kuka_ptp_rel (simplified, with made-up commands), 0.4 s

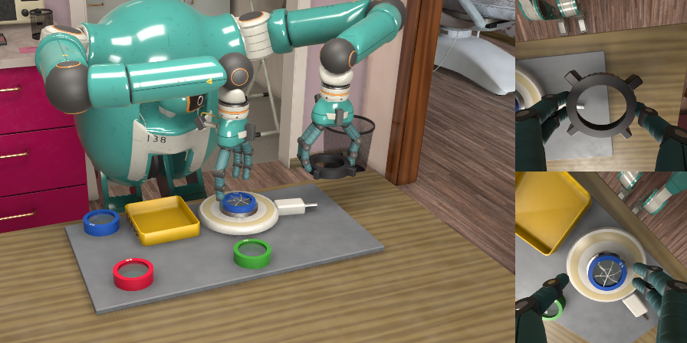R joints 114 37 -71 96 95 -94 -50, 460 16 93, -1 -1 -100, -70 72 0, 88, tips 0 -54 145, 12 52 147, -12 52 147. L joints 116 82 -84 115 -77 84 139, 460 243 103, 0 0 -100, 16 99 0, 84, tips 0 52 145, 12 -48 147, -12 -49 146. Torso joints 399. Base. Camera 1617 -475 719, -82 39 -43, 41 91 3

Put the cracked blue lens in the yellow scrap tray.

R: PTP_REL {A1 0.20, A2 -2.72, A3 -0.21, A4 -2.68, A5 -0.57, A6 0.19, A7 -3.19}
R: GRIP(88.9)
L: PTP_REL {A1 -0.61, A2 1.91, A3 0.14, A4 -0.10, A5 0.02, A6 0.08, A7 -2.07}
L: GRIP(68.7)
